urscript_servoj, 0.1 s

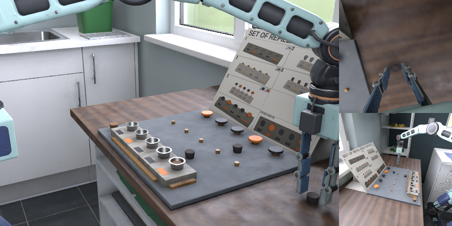R joints 39 69 1 45 -1 66 -37, 567 -422 34, 0 0 -100, -1 -100 0, 40. Torso joints 353. Camera -34 -797 424, 53 77 -34, 82 -57 0
servoj([0.6728, 1.2057, 0.0176, 0.7815, -0.0161, 1.1530, -0.6532])
rq_move(180)
set_torso([0.353])

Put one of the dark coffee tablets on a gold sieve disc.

servoj([0.6733, 1.2088, 0.0174, 0.7827, -0.0162, 1.1478, -0.6538])
rq_move(179)
